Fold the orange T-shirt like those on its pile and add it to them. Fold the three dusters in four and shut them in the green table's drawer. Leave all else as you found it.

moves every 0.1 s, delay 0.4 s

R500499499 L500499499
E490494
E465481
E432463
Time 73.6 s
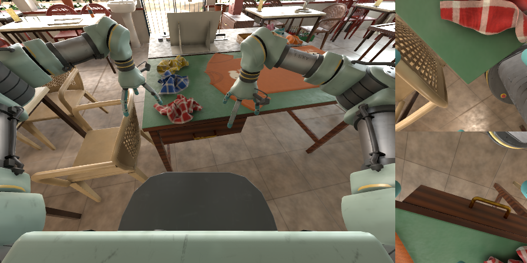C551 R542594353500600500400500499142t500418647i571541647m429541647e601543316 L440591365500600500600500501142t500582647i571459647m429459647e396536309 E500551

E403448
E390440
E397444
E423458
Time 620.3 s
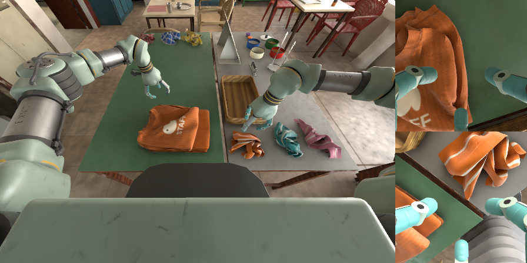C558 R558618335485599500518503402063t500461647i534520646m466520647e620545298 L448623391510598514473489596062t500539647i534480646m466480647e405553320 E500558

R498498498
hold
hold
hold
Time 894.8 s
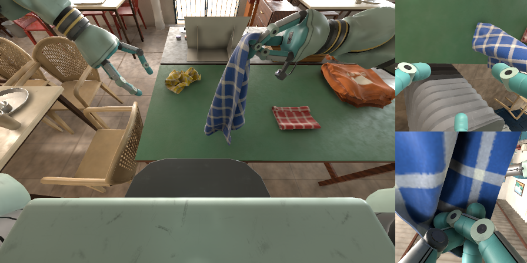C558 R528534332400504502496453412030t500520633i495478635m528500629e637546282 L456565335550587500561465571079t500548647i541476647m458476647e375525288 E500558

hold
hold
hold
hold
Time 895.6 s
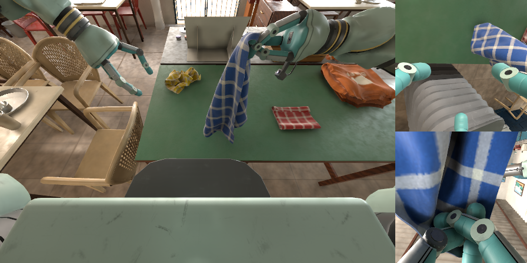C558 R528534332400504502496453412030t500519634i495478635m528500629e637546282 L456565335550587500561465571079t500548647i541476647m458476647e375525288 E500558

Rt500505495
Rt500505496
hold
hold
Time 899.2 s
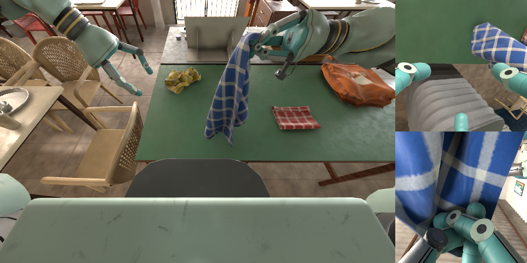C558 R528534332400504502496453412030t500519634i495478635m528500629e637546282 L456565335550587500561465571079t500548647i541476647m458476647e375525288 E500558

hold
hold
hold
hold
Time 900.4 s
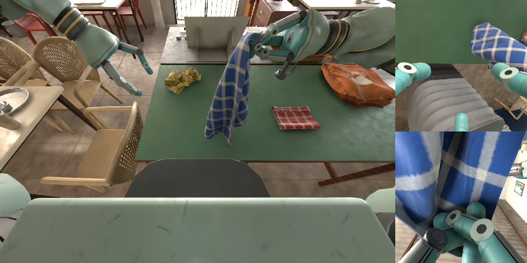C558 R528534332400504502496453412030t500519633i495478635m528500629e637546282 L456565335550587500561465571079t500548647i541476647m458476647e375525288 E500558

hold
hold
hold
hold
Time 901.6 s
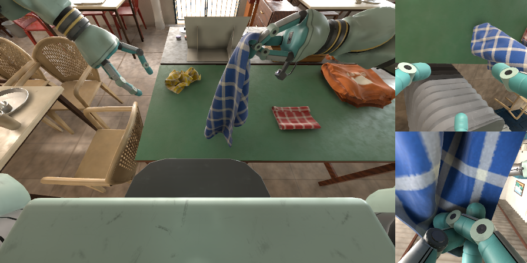C558 R528534332400504502496453412030t500520633i495478635m528500629e637546282 L456565335550587500561465571079t500548647i541476647m458476647e375525288 E500558

hold
hold
hold
hold
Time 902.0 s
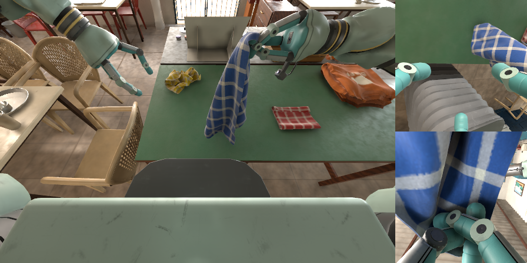C558 R528534332400504502496453412030t500520633i495478635m528500629e637546282 L456565335550587500561465571079t500548647i541476647m458476647e375525288 E500558

hold
hold
hold
hold
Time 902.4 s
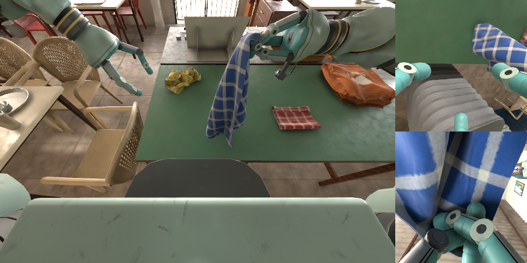C558 R528534332400504502496453412031t500520633i495478635m528500629e637546282 L456565335550587500561465571079t500548647i541476647m458476647e375525288 E500558

hold
hold
hold
hold
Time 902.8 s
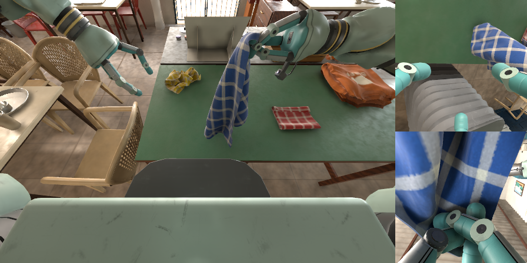C558 R528534332400504502496453412031t500520633i495478635m528500629e637546282 L456565335550587500561465571079t500548647i541476647m458476647e375525288 E500558

hold
hold
Rt500504496
hold
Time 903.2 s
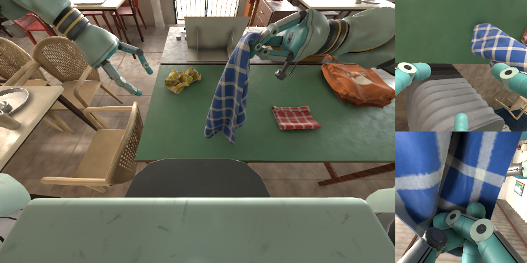C558 R528534332400504502496453412031t500520633i495478635m528500629e637546282 L456565335550587500561465571079t500548647i541476647m458476647e375525288 E500558

hold
hold
hold
hold
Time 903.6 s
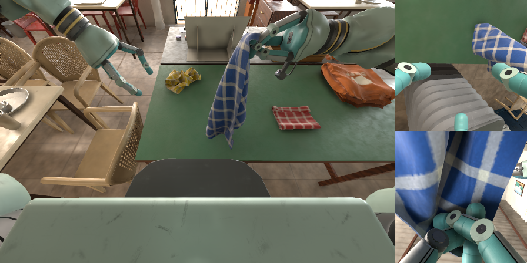C558 R528534332400504502496453412031t500520633i495478635m528500629e637546282 L456565335550587500561465571079t500548647i541476647m458476647e375525288 E500558

Rt500505495
hold
hold
hold
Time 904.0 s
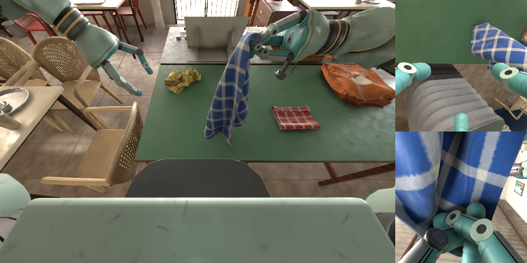C558 R528534332400504502496453412031t500520633i495478635m528500629e637546282 L456565335550587500561465571079t500548647i541476647m458476647e375525288 E500558

hold
hold
Rt500504496
hold
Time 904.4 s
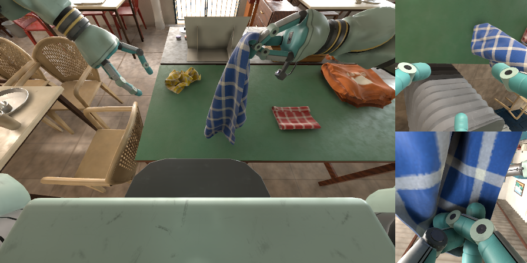C558 R528534332400504502496453412031t500520633i495478635m528500629e637546282 L456565335550587500561465571079t500548647i541476647m458476647e375525288 E500558

hold
hold
hold
hold
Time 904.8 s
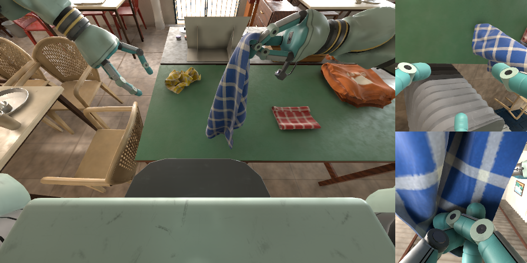C558 R528534332400504502496453412031t500520633i495478635m528500629e637546282 L456565335550587500561465571079t500548647i541476647m458476647e375525288 E500558

hold
Rt500505495
hold
hold
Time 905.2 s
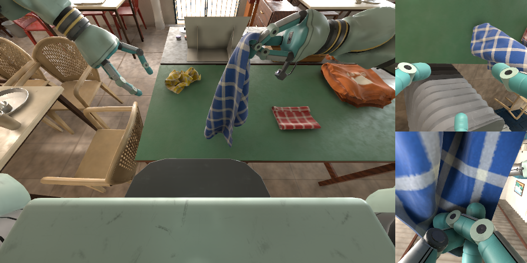C558 R528534332400504502496453412031t500520633i495478635m528500629e637546282 L456565335550587500561465571079t500548647i541476647m458476647e375525288 E500558

hold
hold
Rt500504496
hold
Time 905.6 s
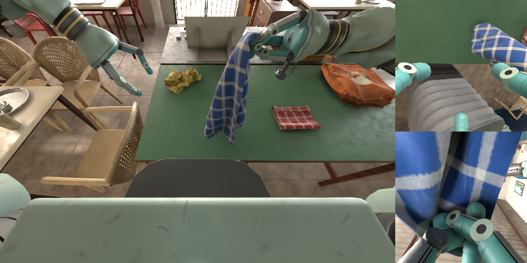C558 R528534332400504502496453412031t500520633i495478634m528500629e637546282 L456565335550587500561465571079t500548647i541476647m458476647e375525288 E500558

hold
hold
hold
hold
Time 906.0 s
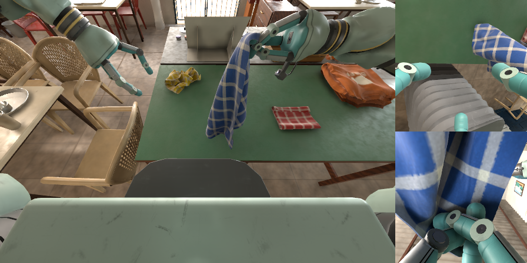C558 R528534332400504502496453412031t500520633i495478635m528500629e637546282 L456565335550587500561465571079t500548647i541476647m458476647e375525288 E500558

hold
Rt500505495
hold
hold
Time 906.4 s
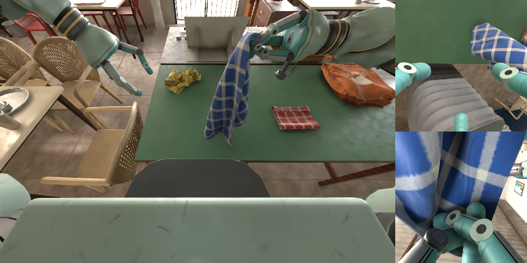C558 R528534332400504502496453412031t500520633i495478634m528500629e637546282 L456565335550587500561465571079t500548647i541476647m458476647e375525288 E500558

hold
hold
Rt500504496
hold
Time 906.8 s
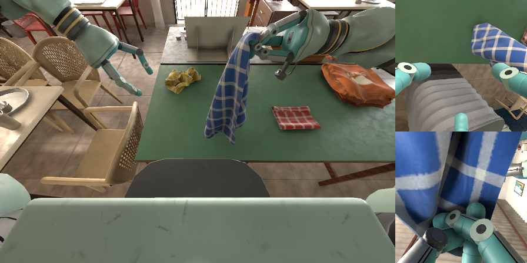C558 R528534332400504502496453412031t500520633i495478634m528500629e637546282 L456565335550587500561465571079t500548647i541476647m458476647e375525288 E500558

hold
hold
hold
hold
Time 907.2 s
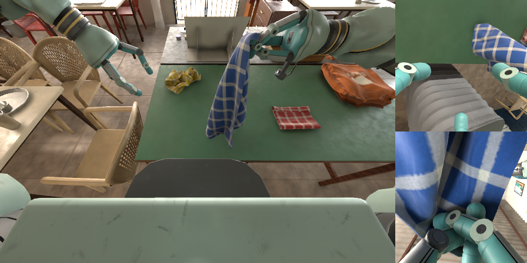C558 R528534332400504502496453412031t500520633i495478634m528500629e637546282 L456565335550587500561465571079t500548647i541476647m458476647e375525288 E500558

hold
hold
hold
hold
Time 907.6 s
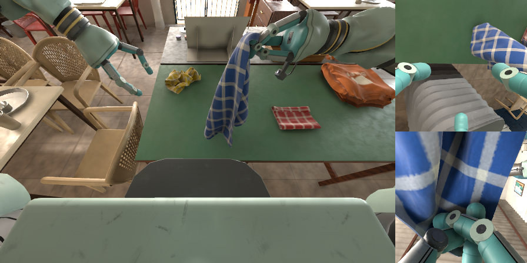C558 R528534332400504502496453412031t500520633i495478634m528500629e637546282 L456565335550587500561465571079t500548647i541476647m458476647e375525288 E500558

Rt500506494
hold
Rt500504496
hold
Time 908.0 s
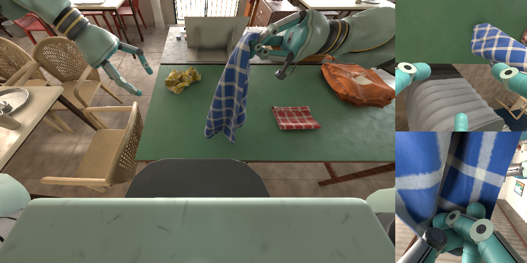C558 R528534332400504502496453412030t500519634i495478634m528500629e637546282 L456565335550587500561465571079t500548647i541476647m458476647e375525288 E500558

hold
hold
hold
hold
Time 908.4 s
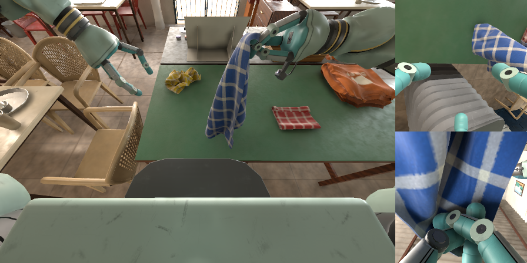C558 R528534332400504502496453412031t500520633i495478634m528500629e637546282 L456565335550587500561465571079t500548647i541476647m458476647e375525288 E500558

hold
hold
Rt500505495
hold
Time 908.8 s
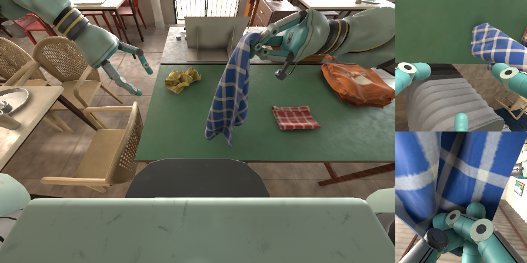C558 R528534332400504502496453412031t500520633i495478634m528500629e637546282 L456565335550587500561465571079t500548647i541476647m458476647e375525288 E500558

hold
hold
hold
hold
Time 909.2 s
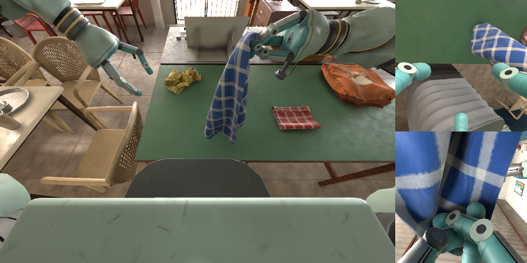C558 R528534332400504502496453412031t500519634i494478634m528500629e637546282 L456565335550587500561465571079t500548647i541476647m458476647e375525288 E500558

Rt500504496
hold
hold
hold
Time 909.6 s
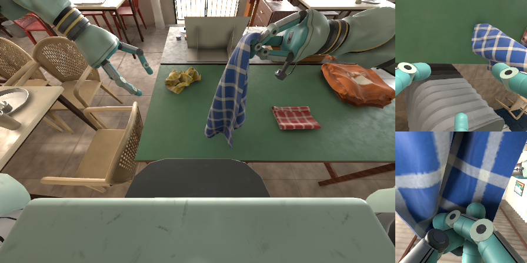C558 R528534332400504502496453412031t500520633i495478634m528500629e637546282 L456565335550587500561465571079t500548647i541476647m458476647e375525288 E500558

hold
hold
hold
hold
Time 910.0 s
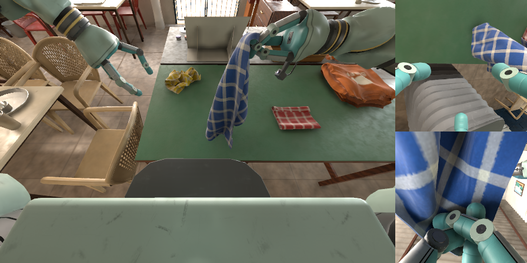C558 R528534332400504502496453412031t500520633i495478634m528500629e637546282 L456565335550587500561465571079t500548647i541476647m458476647e375525288 E500558

hold
hold
hold
hold
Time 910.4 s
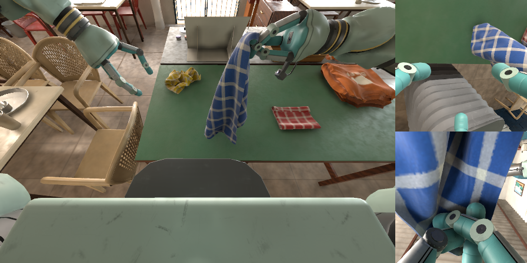C558 R528534332400504502496453412031t500519634i494478634m528500629e637546282 L456565335550587500561465571079t500548647i541476647m458476647e375525288 E500558

hold
hold
hold
hold
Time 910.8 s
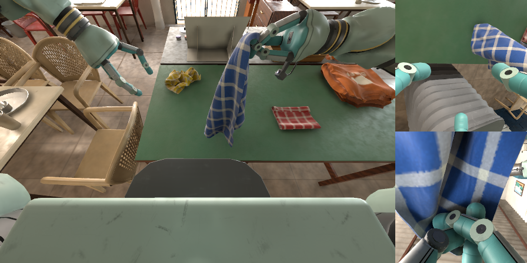C558 R528534332400504502496453412031t500520633i495478634m528500629e637546282 L456565335550587500561465571079t500548647i541476647m458476647e375525288 E500558

hold
hold
hold
hold
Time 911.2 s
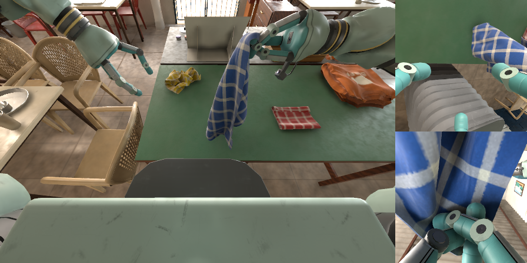C558 R528534332400504502496453412031t500520633i495478634m528500629e637546282 L456565335550587500561465571079t500548647i541476647m458476647e375525288 E500558

hold
hold
hold
hold
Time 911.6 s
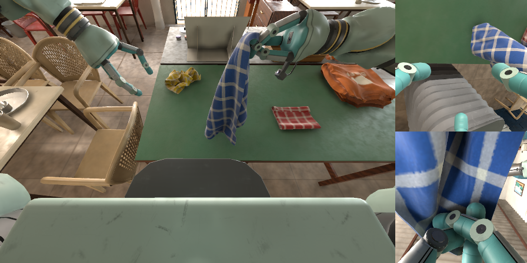C558 R528534332400504502496453412031t500520633i494478634m528500629e637546282 L456565335550587500561465571079t500548647i541476647m458476647e375525288 E500558

Rm501483490
hold
hold
hold
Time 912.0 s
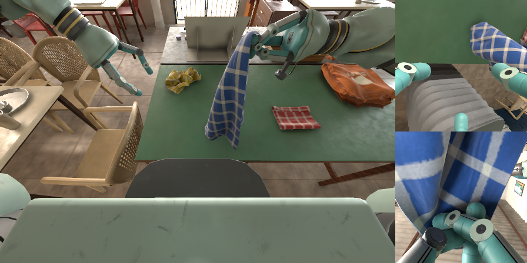C558 R528534332400504502496453412031t500519634i494478634m528500629e637546282 L456565335550587500561465571079t500548647i541476647m458476647e375525288 E500558

hold
hold
Rt500476514i509524512m468502518
hold
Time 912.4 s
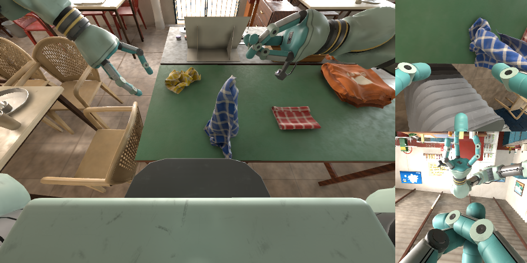C558 R528534332400504502496453412032t500521632i494478634m528500629e637546282 L456565335550587500561465571079t500548647i541476647m458476647e375525288 E500558

Rt500477513
hold
hold
hold
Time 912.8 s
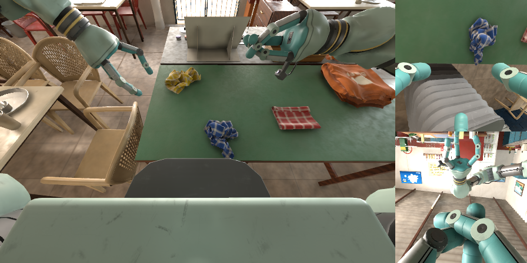C558 R528534332400504502496453412027t500517635i498479637m526501631e637546282 L456565335550587500561465571079t500548647i541476647m458476647e375525288 E500558

Ri494514502
Rt500494503i494513502m483498507
hold
Ri494513502
Ri494512502
Rm484498507
Ri494511501
Rm484498507
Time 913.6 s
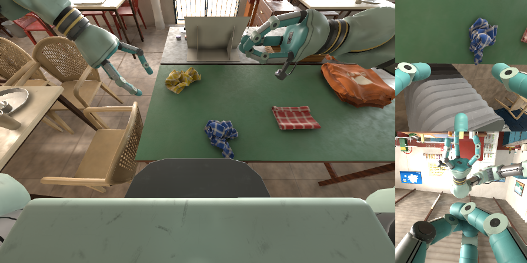C558 R528534332400504502496453412003t500501644i510489645m512505639e637546282 L456565335550587500561465571079t500548647i541476647m458476647e375525288 E500558

hold
hold
hold
Rm485498507
hold
hold
Rt500497501i493509500m486497506
Rt500498501i492508500m487497506
hold
Ri491508499m488496505
Rm488497505
hold
hold
hold
Ri491508499
hold
hold
hold
hold
hold
hold
Ri490508499
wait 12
Rt500497501
hold
hold
Rt500498501m489497505
hold
hold
hold
hold
hold
hold
hold
hold
hold
hold
Rm489498505
hold
hold
hold
hold
hold
hold
hold
hold
Rt500497501
hold
Ri489508499
Rt500498501i489507498
hold
Ri489508498
hold
hold
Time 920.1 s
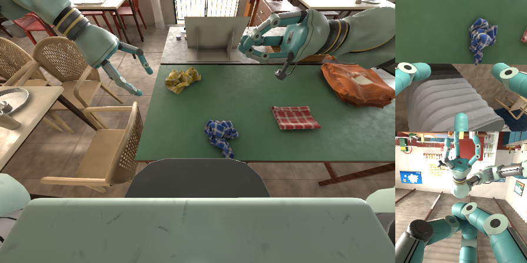C558 R528534332400504502496453412001t500499645i511490646m509506639e637546282 L456565335550587500561465571079t500548647i541476647m458476647e375525288 E500558

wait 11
Rt500497501
hold
hold
Rt500498501i489507498m490498505
hold
R501499498500500499500 L502499499500499500500
R503499498499501497500i491503498m493502504 L503500500500498501500
R506500498498501493500t500496501i492504498m491503505 L506502501499496502500
R508502498497501490500t500495502i495505499m489504506 L509504502498495502500
R510505497496501488500t500485502i502510500m482508506e501481495 L511506503497493502500
R510508497495502487500t500489503i498512501m484503506e501483495 L512508504496493502500
R510511496495502486500t500485503i502514501m483503504e501485495 L512509504496492503500
R510513495495502486500t500495501i500508500m492498501e501488495 L513509504497493503500
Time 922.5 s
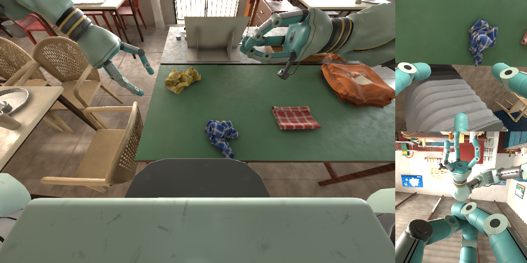C558 R529534331400508503493452413002t500498644i511490646m508507639e637545281 L457565335549587500559466573079t500548647i541476647m458476647e376525289 E500558

R509515495495502486500t500491500i506508500m490501501 L514510504497492503500
R509516494496502487500t500498500i502504500m496499501 L514510503497492503500
R508518494496501487500t500493500i507506500m492502501 L514511503497492503500
R508520493496501486500t500499500i503503500m498500500 L515512504497493503500
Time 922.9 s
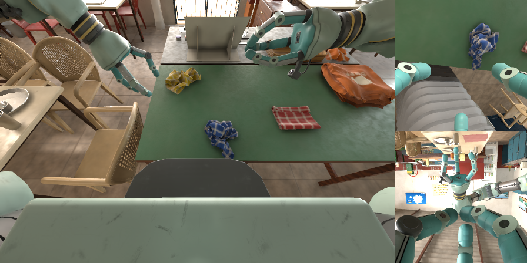C558 R532538331403523504485449415011t500485647i511502647m490512645e638539279 L461568337546589500554471579079t500548647i541476647m458476647e379524292 E500558

R508521493495501486500t500494500i507505500m494503500 L515513504497493503500
R507522493495502486500t500499500i502502500m498500500 L516513504496493502500
R507524493496502486500t500493500i506504500m494503500 L515513504497492502500
R506525492496502486500t500499500i501501500m498500500 L516513504497492502500
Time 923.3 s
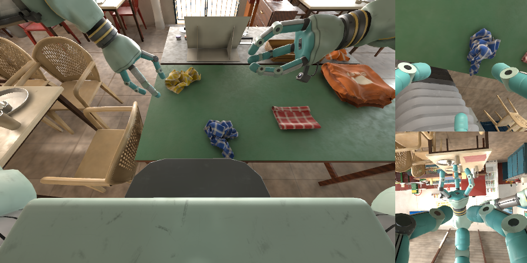C558 R536544329407537504475448418023t500479647i516508647m483511646e638536277 L465572339543590501548476584079t500548647i541476647m458476647e382523296 E500558

R506525492496501486500t500494500i506504500m494503500 L516514504497492503500
R505526492495501487500t500499500i502501500m499500501 L517514504497493503500m501500500
R505527491495503485500t500494500i506504500m495503501 L517515505497492503500e520499516
R504529491495505483500t500499500i501501500m499500500 L517516504497491503500i499500500
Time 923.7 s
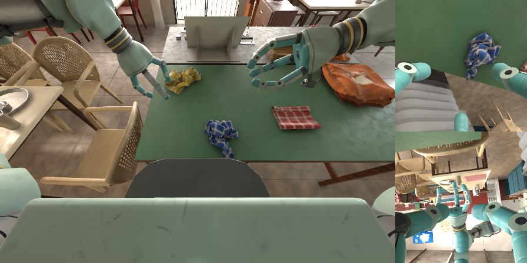C558 R538552328414551504466449421034t500474647i521512647m479513646e638534276 L471576341541591501541481589079t500548647i541476647m458476647e387524301 E500558

R504531489495506481500t500494500i505503500m495503500 L518517504497490503500t500499500
R504534488495507481500t500499500i501501500m499500500 L518518504497490503500m501501500
R503539486495508480500t500494500i505503500m495503500 L519519504497490503500
R503542486495508480500t500500499i501501500m499500500e491488513 L520520505497490503500
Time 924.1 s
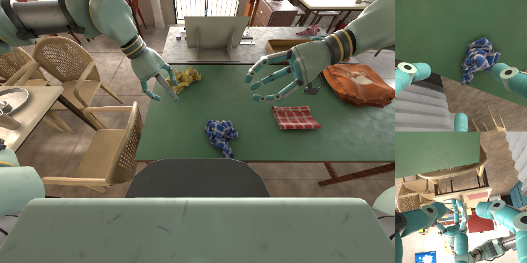C558 R541562325423564502456451425043t500470647i526514647m475515647e638533277 L476582342537593501534486593079t500548647i541476647m459476647e392524306 E500558

R502546485495508480500t500495500i505503500m495503500 L521521505497490503500
R503548484495507480500t500499500i501501500m499500500 L521523505497490503500t500499500i499501500
R502551482495507480500t500494500i505503500m495503500 L521523505497490503500
R502554481495507480500t500499500i501500500m499501500 L522524504497490503500t500499500m501501500
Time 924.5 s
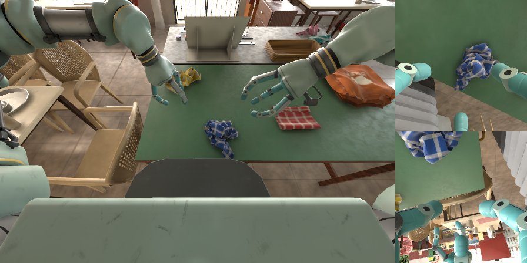C558 R543576321442581504438459433052t500466647i529517647m471517647e636529280 L483589345533594501522491597078t500547647i541476647m459476647e401525312 E500558

R501556480495508480500t500494500i505503500m495503500 L522525504497490503500
R501558480495508480500t500499500i501501500m499501500e470503542 L523525505497490503500
R500552482496507482500t500495500i504503500m495502500e468506542 L520523504497492503500
R500543485497505486500e472508535 L517519504498493502500
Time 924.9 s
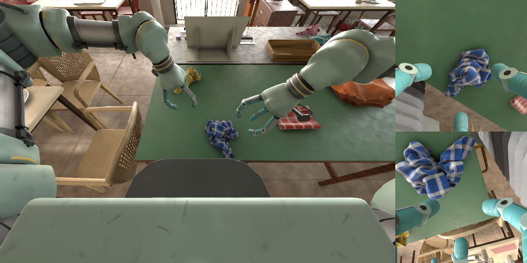C558 R544591317459591503427469439058t500462647i532519647m468518647e632527285 L489596346530595501513495599077t500546647i540477647m460477647e407527316 E500558

R499528489498504491500 L511513501
R500515493499502495500t500499500
L501501499500499500500
hold
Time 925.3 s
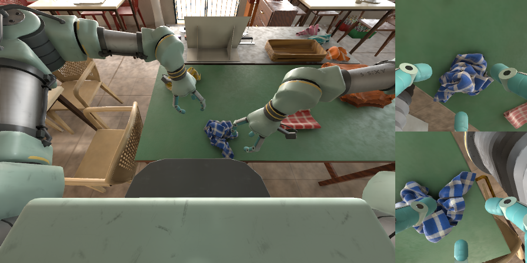C558 R545610311479598501417483447065t500459647i535521647m465520647e624528297 L496604348527596500503499600076t500546647i540477647m460477647e416531321 E500558

R499499499
hold
hold
hold
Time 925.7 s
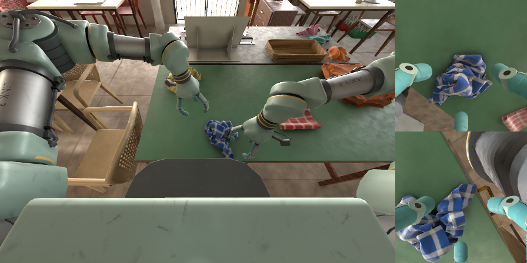C558 R546615309485599500415487449069t500457647i537522647m463521647e619530302 L498607349526597501499499600076t500546647i540477647m460477647e419533323 E500558

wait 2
R494505497500500498500t500499500i501500500m499501500
R489513494500499497500t500498500i502501500m498502500
R482523491500497494500
R478529490500496493500t500497500i503502500m498502500 L498499500
R477532490501496492500i502501500
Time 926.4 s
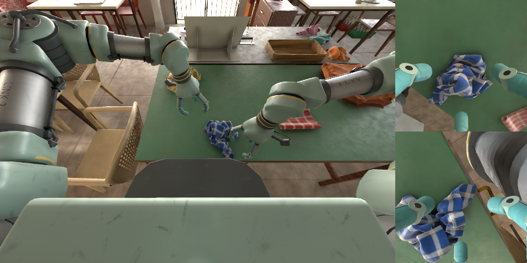C558 R546615309485599500415487449069t500457647i537522647m463521647e619530303 L498607349526597500499500600076t500546647i540477647m460477647e419533323 E500558

R480532491501496492500t500498500i502501500m498501500
R486530493501497493500
R492528495500498495500e481530514
R497526497e494533506
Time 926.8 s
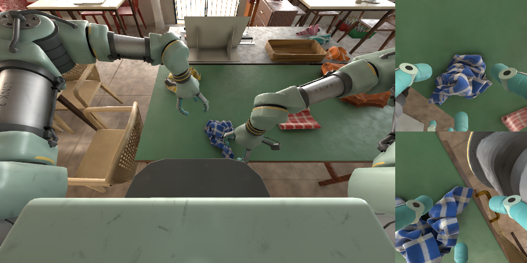C558 R541623307492600499416493447074t500455647i539523647m461523647e610534310 L498607349526597501499500600076t500546647i540477647m460477647e419533323 E500558

R500524498500499499500e499530501
R500521499e501523500
R500520499
R499516500
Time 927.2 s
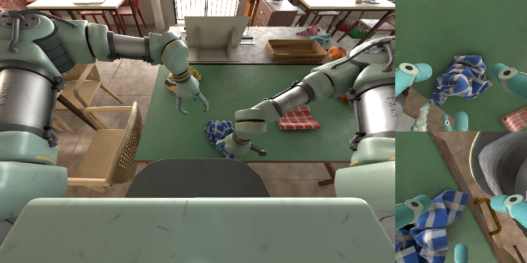C558 R537633305499600500417499444077t500453647i540523647m459524647e598541319 L498606349526597501499500600076t500546647i540477647m460477647e419533323 E500558

R499511499
R500506499
hold
hold
